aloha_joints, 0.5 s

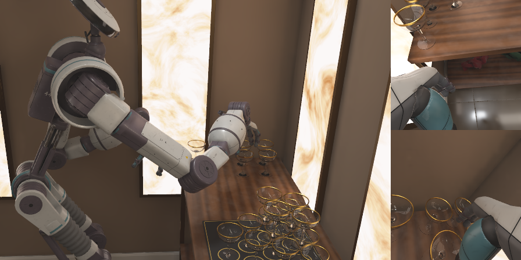R joints 72 15 -49 87 34 -72 18, 815 81 864, 0 1 -100, 85 52 1, 119, tips 21 -12 152, 30 128 154, 6 128 154. L joints 5 14 4 137 24 -104 23, 365 209 747, -42 -26 -87, -89 -8 46, 119, tips 21 14 152, 30 -130 154, 6 -130 154. Torso joints 467. Base. Camera -86 -1654 1732, 32 87 -38, 94 -33 4
[0.091, 0.248, 0.063, 2.382, 0.420, -1.812, 0.409, 1.00, 0.021, 0.014, 0.152, 0.030, -0.130, 0.154, 0.006, -0.130, 0.154, 1.258, 0.255, -0.863, 1.511, 0.594, -1.262, 0.311, 1.00, 0.021, -0.012, 0.152, 0.030, 0.128, 0.154, 0.006, 0.128, 0.154, 0.467, 0.000, 0.000, 0.000]

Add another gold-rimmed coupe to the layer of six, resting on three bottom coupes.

[0.090, 0.248, 0.064, 2.382, 0.421, -1.812, 0.409, 1.00, 0.021, 0.013, 0.152, 0.030, -0.130, 0.154, 0.006, -0.130, 0.154, 1.223, 0.253, -0.872, 1.479, 0.574, -1.207, 0.297, 0.80, 0.021, 0.002, 0.153, 0.030, 0.115, 0.155, 0.006, 0.116, 0.154, 0.467, 0.000, 0.000, 0.000]
